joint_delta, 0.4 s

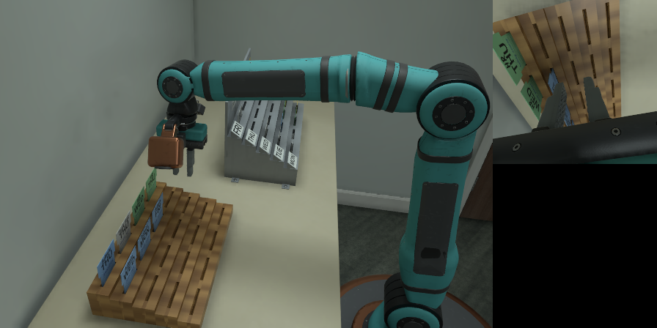R joints 10 3 96 7 81 -98, 682 -83 197, 0 12 -99, -100 6 1, 24. Base. Camera 473 739 812, 5 -82 -58, -99 -9 4

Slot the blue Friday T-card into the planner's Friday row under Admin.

R450550475506466545500 B500500500
